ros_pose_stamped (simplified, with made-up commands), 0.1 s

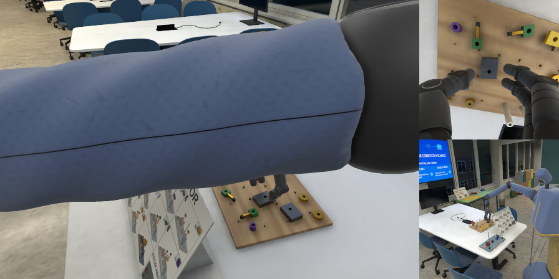R 722 -540 75, 1 2 -100, 55 84 2, 52, tips 0 -38 177, 15 36 178, -15 36 178. Base. Camera 123 -710 650, 71 43 -56, 51 -86 -1
pose: {position: {x: 0.7219, y: -0.5397, z: 0.0746}, orientation: {x: 0.287, y: 0.958, z: 0.012, w: 0.001}}
gripper: {position: 0.0517}
thumb: {thumb_x: 0.0000, thumb_y: -0.0379, thumb_z: 0.1768}
index: {index_x: 0.0152, index_y: 0.0363, index_z: 0.1781}
middle: {middle_x: -0.0152, middle_y: 0.0363, middle_z: 0.1780}
base: {forward: 0.0000, left: 0.0000, turn_left: 0.000}

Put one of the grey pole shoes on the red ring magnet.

pose: {position: {x: 0.7219, y: -0.5391, z: 0.0703}, orientation: {x: 0.287, y: 0.958, z: 0.012, w: 0.005}}
gripper: {position: 0.0518}
thumb: {thumb_x: 0.0000, thumb_y: -0.0380, thumb_z: 0.1767}
index: {index_x: 0.0152, index_y: 0.0362, index_z: 0.1781}
middle: {middle_x: -0.0152, middle_y: 0.0362, middle_z: 0.1779}
base: {forward: 0.0000, left: -0.0001, turn_left: 0.000}
